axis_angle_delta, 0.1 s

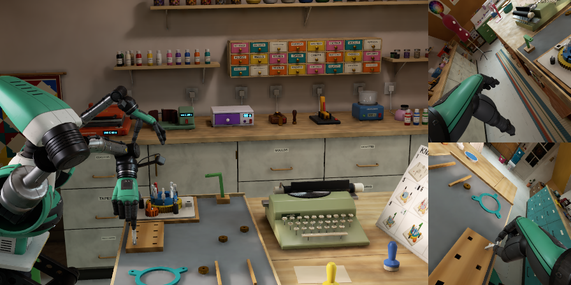R 394 -171 94, 0 0 -100, 0 -100 0, 0, tips 15 36 124, 17 56 125, 6 44 68, -10 40 60, -21 40 55. L 418 431 200, 0 -1 -100, -100 0 0, 96, tips 15 12 123, 21 -106 124, 4 -106 125, -13 -107 122, -28 -104 102. Base. Camera 527 -1713 701, 7 97 -23, 100 -8 -2

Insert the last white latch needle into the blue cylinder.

right position: 0.0 0.0 0.1; thumb: 0.2 1.3 -0.5; index: 0.2 -1.2 -0.5; middle: 0.0 0.0 -0.3; ring: 0.0 0.0 -0.2; little: 0.0 0.0 -0.2
left position: 0.0 0.0 0.0
base: 0.0 0.0 0.0
